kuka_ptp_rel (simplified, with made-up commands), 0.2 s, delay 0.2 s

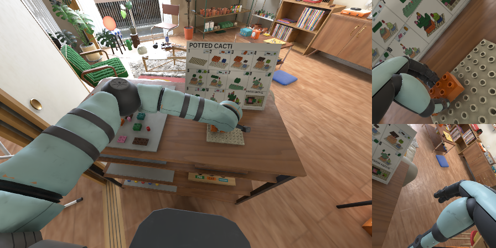R joints 144 98 -103 107 -123 113 -158, 449 -369 373, -8 4 -100, 90 -42 -8, 81, tips 13 -10 103, 18 89 104, 3 90 105. L joints 96 18 -89 87 77 -91 124, 517 -85 33, 1 2 -100, -100 1 -1, 25, tips 14 -20 104, 20 -58 105, 6 -58 104. Torso joints 226. Base. Head 7 43. Camera 151 8 494, 62 9 -78, 12 -99 -2

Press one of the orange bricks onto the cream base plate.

R: PTP_REL {A1 -0.05, A2 -0.05, A3 -0.01, A4 -0.07, A5 0.03, A6 -0.06, A7 0.01}
L: PTP_REL {A1 -0.16, A2 0.04, A3 -0.02, A4 -0.21, A5 -0.19, A6 0.25, A7 -0.28}
L: GRIP(10.7)
